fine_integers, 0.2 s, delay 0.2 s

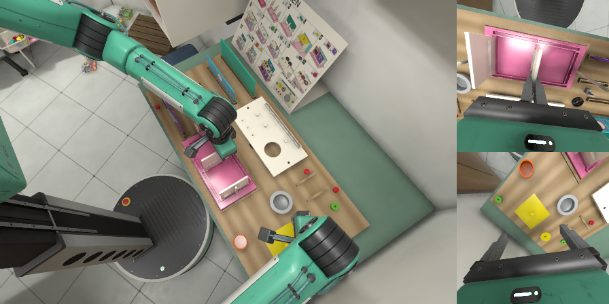R 426 -428 991, -1 0 -100, 59 81 0, 110. L 423 -96 922, -5 1 -100, 7 100 0, 5. Base. Camera 321 -348 1620, 16 32 -93, 81 -58 -6
42604,-42813,99093,-9766,-29804,40,11000,42310,-9557,92205,-1126,-30877,-67,463,0,0,0

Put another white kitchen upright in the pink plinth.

42608,-42806,99092,-9766,-29807,45,11000,42082,-9554,91474,-1150,-31348,-46,0,5,9,2
